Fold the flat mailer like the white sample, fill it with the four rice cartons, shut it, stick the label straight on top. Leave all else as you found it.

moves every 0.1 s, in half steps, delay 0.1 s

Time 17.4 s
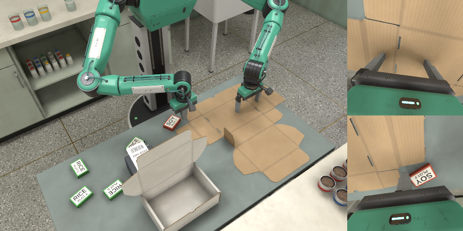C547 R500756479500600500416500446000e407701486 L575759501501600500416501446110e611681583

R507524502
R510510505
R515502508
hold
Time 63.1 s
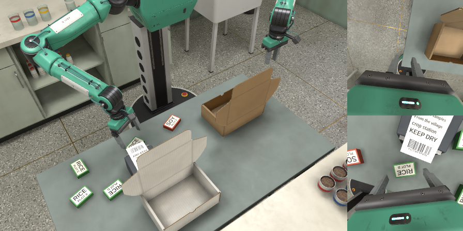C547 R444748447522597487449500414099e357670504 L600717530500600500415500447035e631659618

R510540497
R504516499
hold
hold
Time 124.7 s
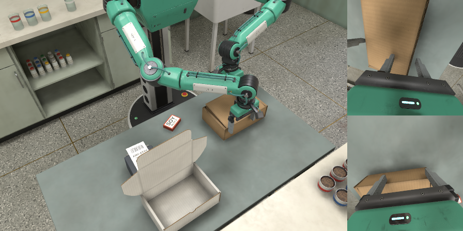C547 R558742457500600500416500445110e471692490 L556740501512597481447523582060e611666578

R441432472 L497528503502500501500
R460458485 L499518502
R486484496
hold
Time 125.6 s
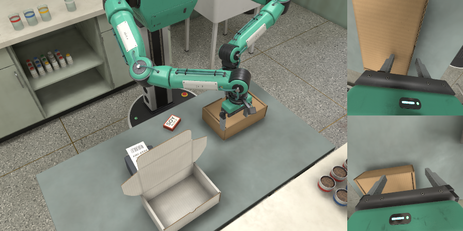C547 R549731452500600500416500445110e462687484 L556744502512598481447522582060e610669578

R412488514475474506460 L539412503513500509460
R413486518475474506466 L567430507513502509460
R416486519475474507500 L588448509513500509472
R417488516473474508500e412488487 L597456509513500509500
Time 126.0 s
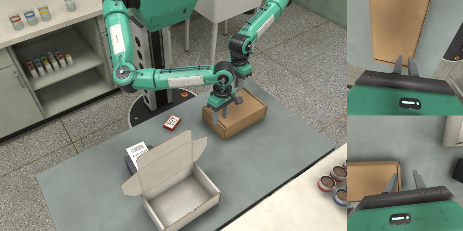C547 R533729454498598482427486433040e444689480 L564729502506599490447512584009e614660582

R417490515475474507500e412488491 L596458507511500507500
R417488515475472507500e413490497 L588460507510500505500
R415488515475474507500e413490501 L554474507
R417488515475474507500e411486504 L518490505502500501500
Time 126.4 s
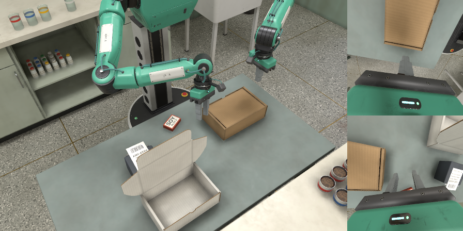C547 R515726457498593463443469424040e424687478 L584720503500600499446501584000e620656590

R417490515475474507500e411484508
R417488515475474507500e406482514 L498498501
R417488515475474507500e406480520
R419488514475474506500e406478526
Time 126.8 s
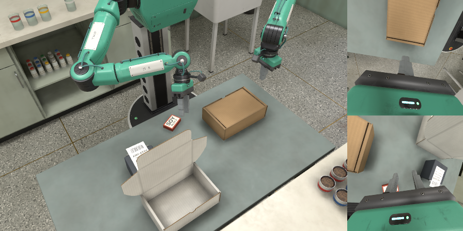C547 R498724459503584446460452422040e404683480 L586719504499600500446500584000e620656591

R419488514475474506500e401472532
R417490515473474508500
R419490510473476508500
R422494505475476506500
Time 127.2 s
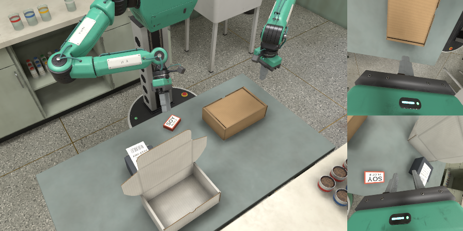C547 R480722462511573432478435427040e382677487 L586719504500600500446500584000e620656590

R425500495475474506500
R429504486475474506500
R432508476475474506500
R438514468475474507500
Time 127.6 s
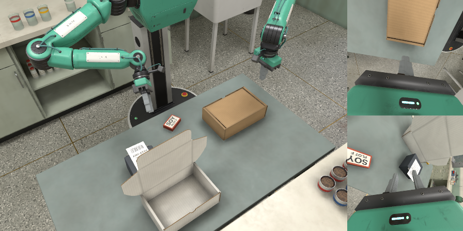C547 R463722461522560423494422438040e361669500 L586719504500600500446500584000e620656590

R442520459473474508500 L501500502
R443524450473474506500
R443526448475474506500
R447526449476476505500
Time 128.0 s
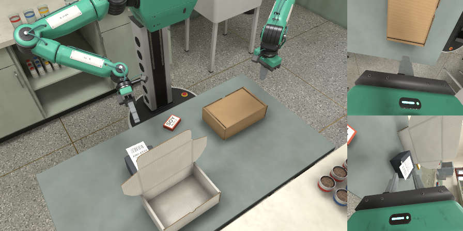C547 R451726452535546418509411455040e348661512 L586719504500600500446500584000e620656590

R468520464485484505500
R491510476492492502500
R503502491
hold
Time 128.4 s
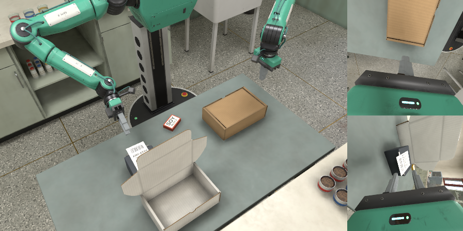C547 R443731443544538419517407467040e346659515 L586719503500600500446500584000e620656590

hold
hold
hold
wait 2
R503496503
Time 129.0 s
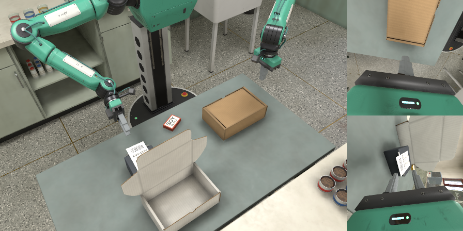C547 R443731443544537418517407467040e346659515 L586719503500600500446500584000e620656590

hold
hold
hold
R514520485
R528540467
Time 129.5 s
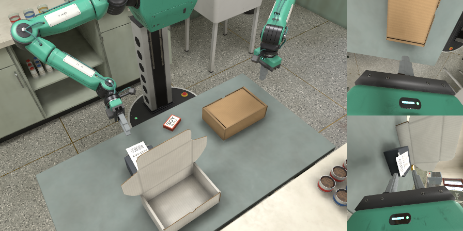C547 R444731443544537418517407467040e346659515 L586719504500600500446500584000e620656590

R532538461
R525522463
R517510474
R512504484
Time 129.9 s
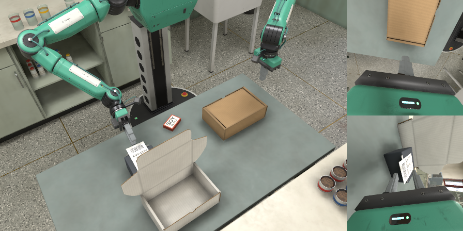C547 R449739435544537418517407467040e352667508 L586720503500600500446500584000e620656590

R506502492
hold
hold
R499498504500500500460
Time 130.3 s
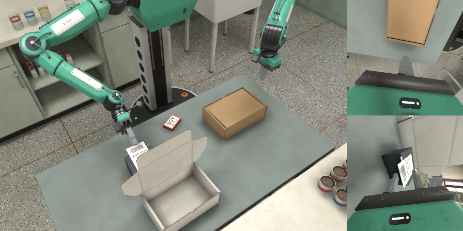C547 R451740432544537418517407467040e354669507 L586719504500600500446500584000e620656590

hold
hold
hold
R499502504
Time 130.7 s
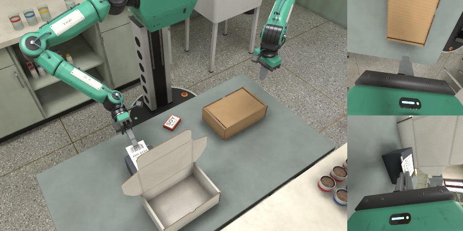C547 R451739432544537418517407468000e354668507 L586719504500600500446500584000e620656590

R498492507
R497480509
R491460517
R489442524
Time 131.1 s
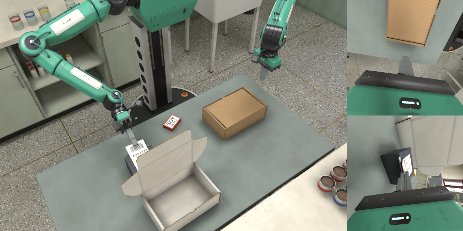C547 R451738432544537418517407467000e353667507 L586720503500600500446500584000e620656590

R502430527
R521426527
R546434534
R568446544500498500500
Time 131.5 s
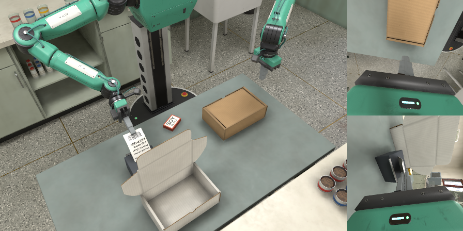C547 R451724437544537418517407467000e349661511 L586719504500600500446500584000e620656590

R581468555e534524461
R585486560498498501500
R588496563498496501500
R586500564
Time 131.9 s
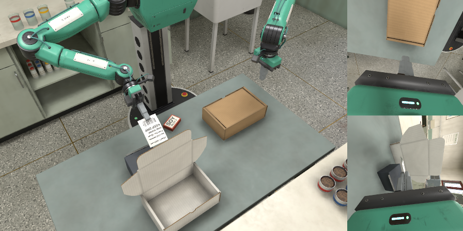C547 R467717448545537419518407467000e355666505 L586719504500600500446500584000e620656590

R586498564500498500500
R584498565500496500500e579548449
R587498566e589550450
R586496564e594552453
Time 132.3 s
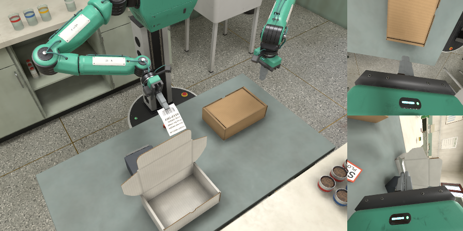C547 R485717461547537420519407468000e370676494 L586719503500600500446500584000e620656590

R586498564500498500500e601554459
R586498564500496500500e607550466
R586498564e613550472
R586496564500496500500e615546480
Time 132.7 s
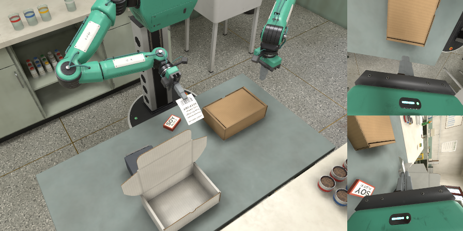C547 R504717475548537421519407468000e391687485 L586719504500600500446500584000e620656590

R584498563e616544488
R580498559e611538494
R558498541499498498500
R535498519
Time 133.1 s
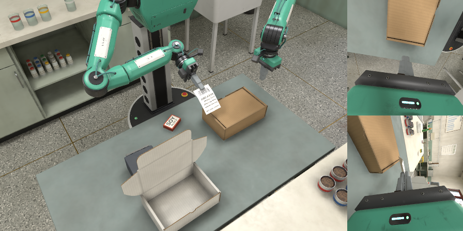C547 R522717488550538422520407468000e416697483 L586719504500600500446500584000e620656590

R512498507
hold
hold
hold
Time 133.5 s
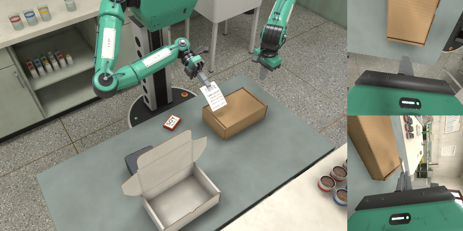C547 R527717490550537422519407468000e421699483 L586719504500600500446500584000e620656590

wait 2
R498500501
hold
R496500501
hold
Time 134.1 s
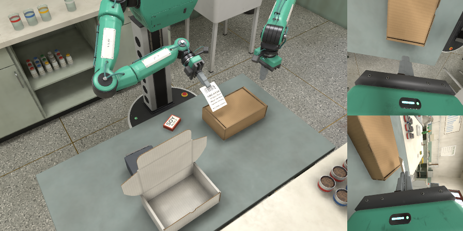C547 R527717490551537422519407468000e421699483 L586719504500600500446500584000e620656590

hold
hold
R540504501
R581512499
R600514499e594512507
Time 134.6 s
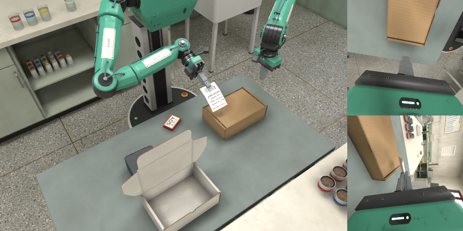C547 R529717490551537422519407468000e423699483 L586719504500600500446500584000e620656590

R594516499e589508511 L497500497
R575524500e569510513 L475508472
R550534500500500500500 L452518443
R521538502 L439526429
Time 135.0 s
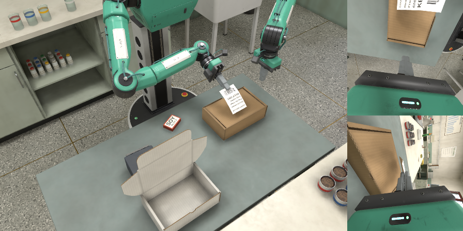C547 R549722489550537422519407469000e441702485 L585720501499600500446500584000e618657588

R500540506 L438526427499502498500e440514424
R491536511 L439526429e434514426
R491532513 L442526432e431518431
R493532512 L443540442
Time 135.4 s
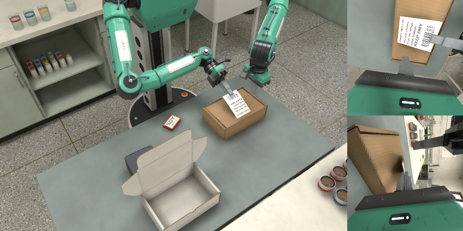C547 R552730490550537422519407469000e443706488 L573726485500600500447500585000e606660572

R493534511 L449552457
R496518507 L468536478
L488512495
hold
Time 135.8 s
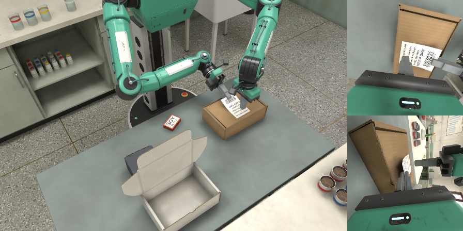C547 R550737492550537422519407469000e442710490 L562735475500600500447500585000e595665562

R501498502
hold
hold
hold
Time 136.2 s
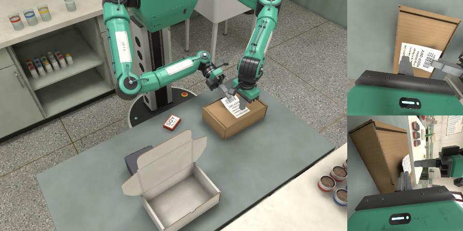C547 R551737492550537422519407469000e442710490 L562735475500600500447500585000e595665562

L498496501
hold
hold
hold
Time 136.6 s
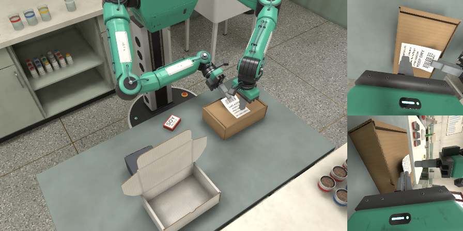C547 R551737492550537422519407469000e442709490 L562735475500600500447500585000e594665562

L501518502
L501536502
L499536502
R499498502500500500512 L499524502
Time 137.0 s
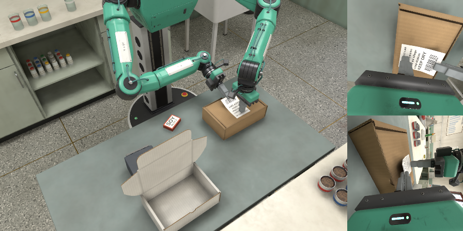C547 R551737492550537422519407469000e442709490 L562740475500600500447500585000e594668561

L499512502
hold
hold
R496498507
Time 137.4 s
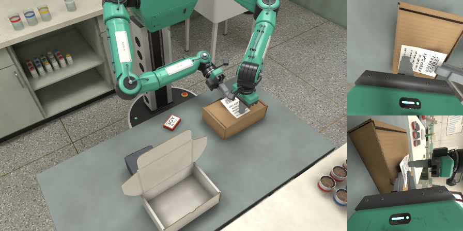C547 R550737492550537422519407469012e442709490 L562741475501600500447501585000e593669561

R483496532
R466500554e495510510
R467522552
R480544531
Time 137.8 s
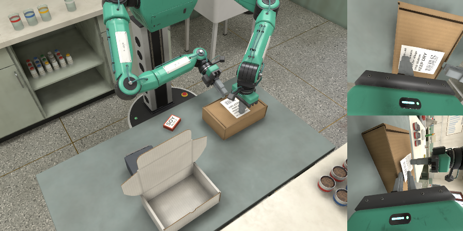C547 R546737500551537422519407469012e441711491 L562741475501600500447501585000e593669561

R493552511
R501544498 L497508505
R503524497 L488510522
R502508499 L475510541
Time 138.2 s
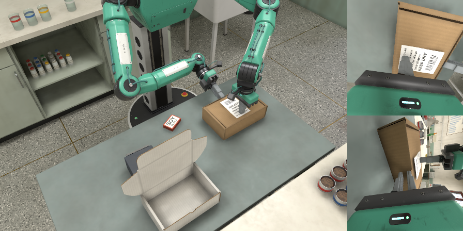C547 R544746501550536422519407469012e440715494 L562741475501600499447501585000e593669561

L466510554e522504518
L465510557e522502518
L465510557503500503500e520504517
L465510557
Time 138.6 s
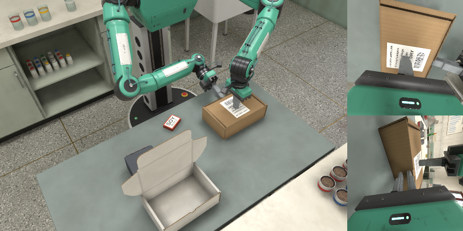C547 R544747502550537422519407469012e440716494 L557741484501600498447502585000e598668565

L465510557
L466510554
L476508539
hold
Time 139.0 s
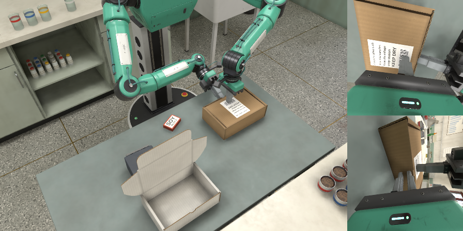C547 R544747502550537422519407469012e440716494 L551742494501600498447502585000e602668569

hold
hold
R482468516500500500540e497488490 L500468508502500501540
R464438527500500500540e489482484 L510430514502500501540
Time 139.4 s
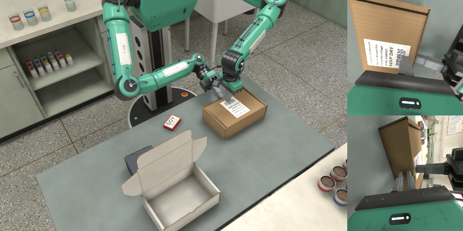C547 R544747502550537422519407469012e440716494 L550742495501600499447501585000e603668569

R454420514500500500539e477472478 L538420522501500502540
R451416490e464462471 L563440535501500502540
R453416475 L579454539500500500540
R452422471498500501540 L583460540502500499540e547472559
